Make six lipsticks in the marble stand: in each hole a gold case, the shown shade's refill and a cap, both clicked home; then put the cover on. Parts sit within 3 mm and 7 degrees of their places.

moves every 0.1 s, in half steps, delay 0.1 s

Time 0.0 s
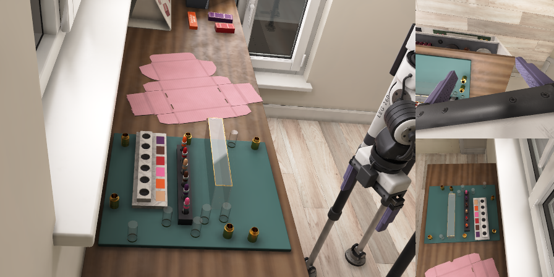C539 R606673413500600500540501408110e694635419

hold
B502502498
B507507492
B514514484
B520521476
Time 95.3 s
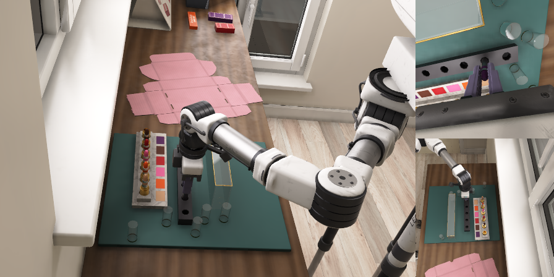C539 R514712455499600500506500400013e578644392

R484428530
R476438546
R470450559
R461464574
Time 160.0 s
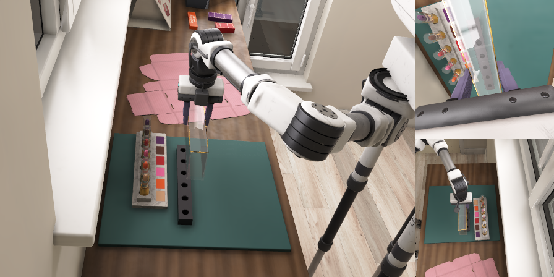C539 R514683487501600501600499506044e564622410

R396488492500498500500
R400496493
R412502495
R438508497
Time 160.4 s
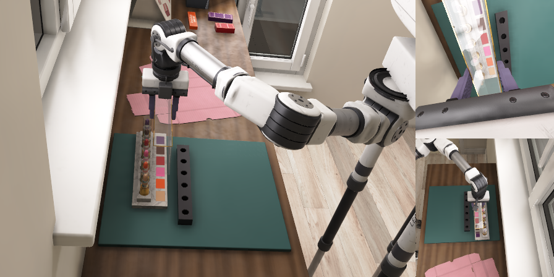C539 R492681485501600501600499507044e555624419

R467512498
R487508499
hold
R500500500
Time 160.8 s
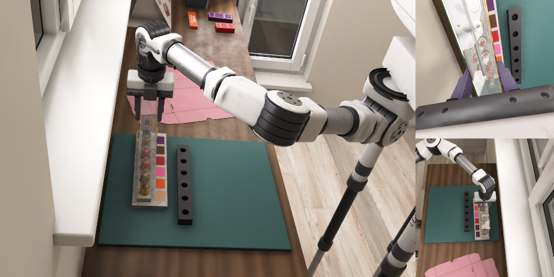C539 R485683485501600501600499507044e551627424

hold
R502500499
R501510497501500502500
R502522495
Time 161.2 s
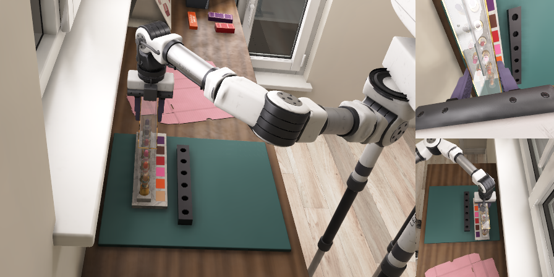C539 R485684485500600501600500507044e551627424

R501540493501500502500
R501554497501500504500
R504558499502498506500
R506554498500498506500
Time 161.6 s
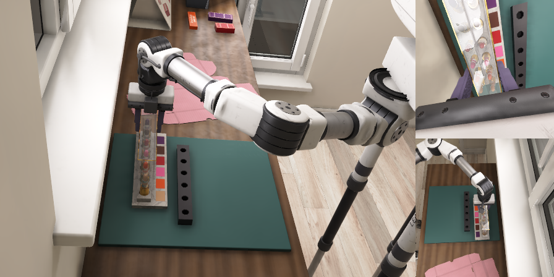C539 R486694484498600502600502507044e552631421

R503542497500500506500
R503530497501500504500
R501518497
R500510500
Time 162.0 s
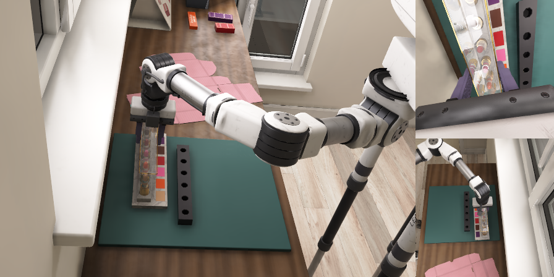C539 R487702483494600502600505508044e553635418

R500506500
R500504500
R499502503
R497502503
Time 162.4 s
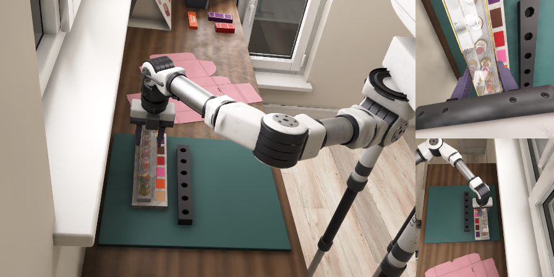C539 R486704483494600502600505508044e552636418

R495500504
R495500504
R496502501499500498500
R496506500501500497500
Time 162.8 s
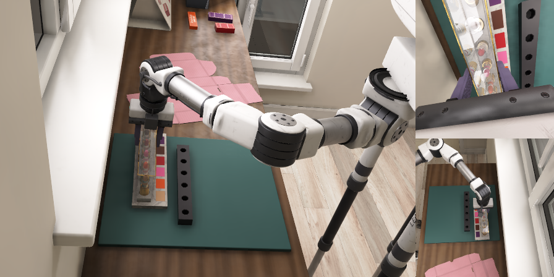C539 R486704484495600502600505507044e552636419

R497508499501500497500
R498510501499500496500
R498510501496500495500
R498510501
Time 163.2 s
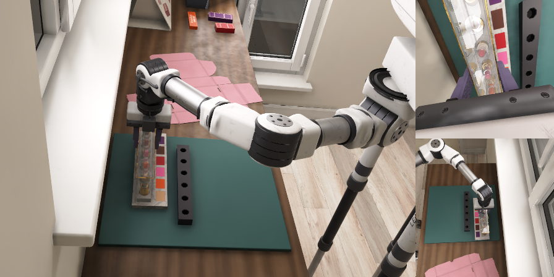C539 R485707484499600502600501507044e551638420

R498504501499500498500
hold
hold
hold
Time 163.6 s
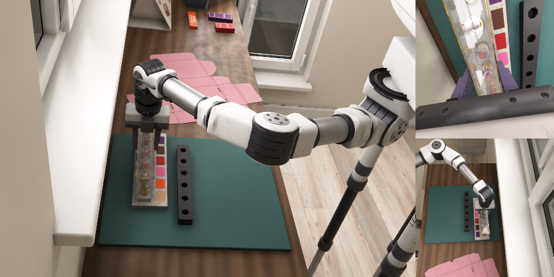C539 R485708484500600501600500507044e549638422

R500500500500500500518
hold
hold
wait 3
R500494500
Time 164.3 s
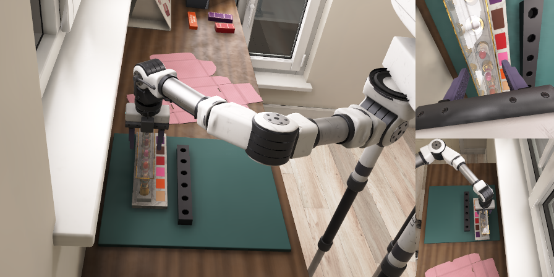C539 R485708484500600501600500507062e549638422

R500484500
R500466500
R502442499
R506428500
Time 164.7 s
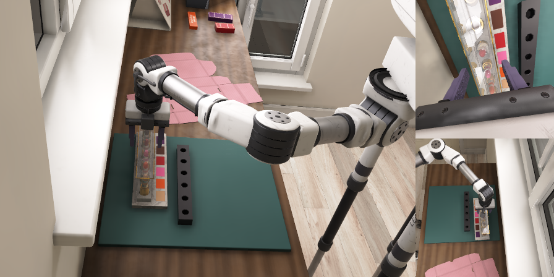C539 R485704484500600501600500507062e550637422

R515428500
R531436503
R549446504
R562458505
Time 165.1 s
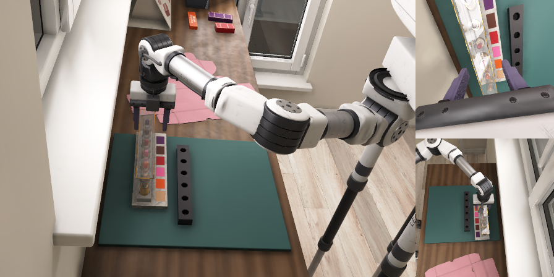C539 R488689484500600501600500507062e553629421

R569466505
R562476503
R542486503
R522494502
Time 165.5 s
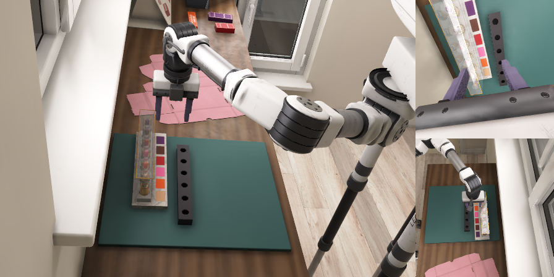C539 R502681485500600501600500507062e559623415

R509498501
hold
hold
hold
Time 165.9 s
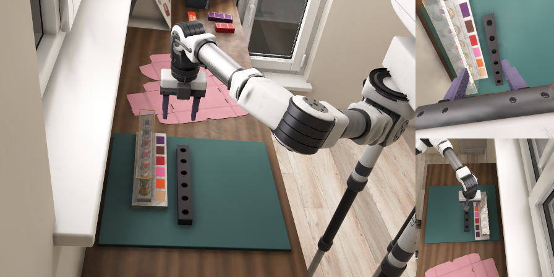C539 R505680486500600501600500507062e560622414

hold
hold
hold
hold
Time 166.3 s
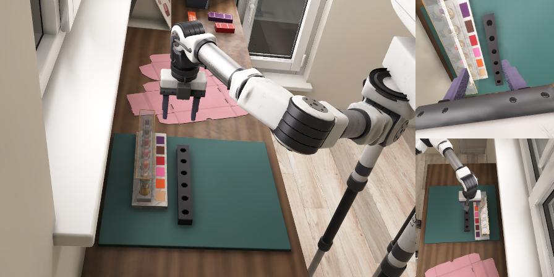C539 R505680486500600501600500507062e560622414

hold
hold
hold
hold
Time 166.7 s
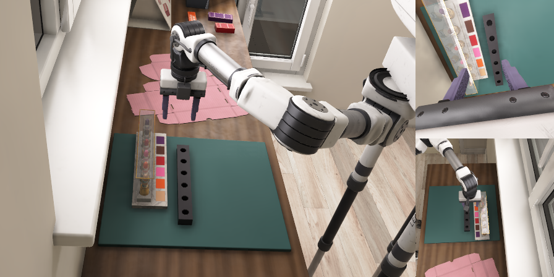C539 R505680486500600501600500507062e560622414

done
